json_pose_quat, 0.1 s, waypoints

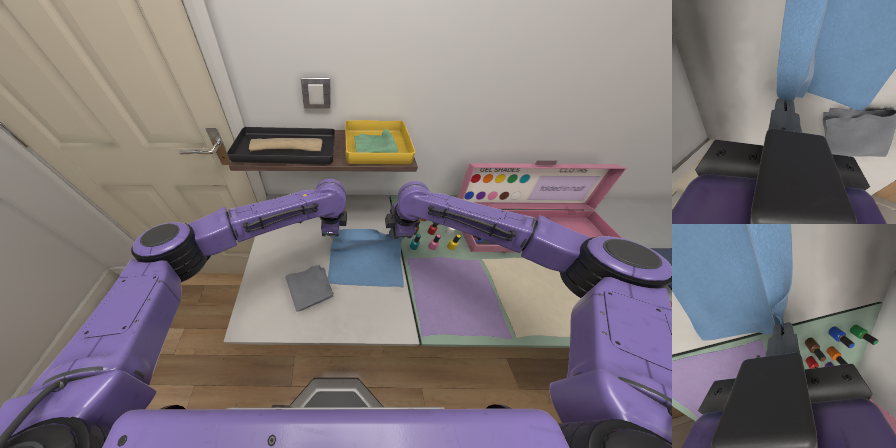R 576 -192 96, 25 0 -97, 97 4 25, 3. L 582 14 100, 26 0 -97, -97 3 -26, 2. Base. Head 0 50. Camera 127 0 679, 64 0 -77, 0 -100 0
{"right": {"position": [0.576, -0.192, 0.096], "rotation": [0.092, 0.687, 0.715, 0.090], "gripper": 0.003}, "left": {"position": [0.582, 0.014, 0.100], "rotation": [0.093, -0.690, 0.712, -0.092], "gripper": 0.002}, "base": [0.000, 0.000, 0.000], "head": [-0.001, 0.872]}

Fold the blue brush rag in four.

{"right": {"position": [0.557, -0.196, 0.094], "rotation": [0.082, 0.664, 0.739, 0.074], "gripper": 0.001}, "left": {"position": [0.564, 0.010, 0.098], "rotation": [0.080, -0.661, 0.742, -0.073]}, "head": [-0.007, 0.870]}
